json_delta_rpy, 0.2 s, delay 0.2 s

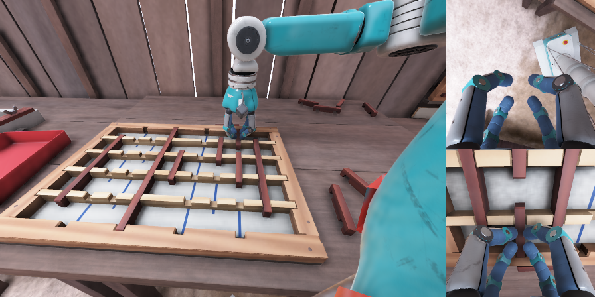R 386 -346 36, 1 -1 -100, 100 -3 1, 16, tips 0 -15 121, 14 0 121, 0 14 122, -15 0 122. L 389 303 226, -1 0 -100, 41 -91 0, 31, tips 0 22 123, 22 0 123, 0 -22 123, -22 0 123. Base. Head -43 38. Camera 139 -59 275, 58 -54 -61, -68 -73 0

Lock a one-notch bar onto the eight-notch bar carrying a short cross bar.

{"right": {"position": {"x": 0.0, "y": -0.2, "z": 4.8}, "grip": 0.24, "index": {"index_x": -0.9, "index_y": 0.0, "index_z": -0.7}, "middle": {"middle_x": 0.0, "middle_y": -1.2, "middle_z": -0.7}}}
